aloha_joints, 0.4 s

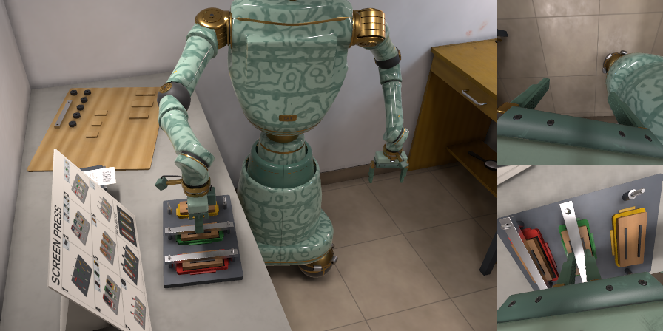R joints 81 23 -62 49 100 -113 140, 652 -266 851, 1 -1 -100, -99 -12 -1, 17. L joints -41 27 5 97 43 -55 13, 83 406 527, 1 0 -100, 0 -100 0, 110. Torso joints 266. Base. Camera 1552 -152 1744, -79 1 -61, 1 100 0
[-0.714, 0.472, 0.091, 1.697, 0.752, -0.954, 0.221, 1.00, 1.419, 0.402, -1.083, 0.847, 1.742, -1.969, 2.451, 0.16, 0.266, 0.000, 0.000, 0.000]

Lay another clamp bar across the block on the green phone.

[-0.714, 0.472, 0.092, 1.698, 0.752, -0.954, 0.221, 1.00, 1.421, 0.396, -1.085, 0.834, 1.744, -1.975, 2.449, 0.29, 0.266, 0.000, 0.000, 0.000]
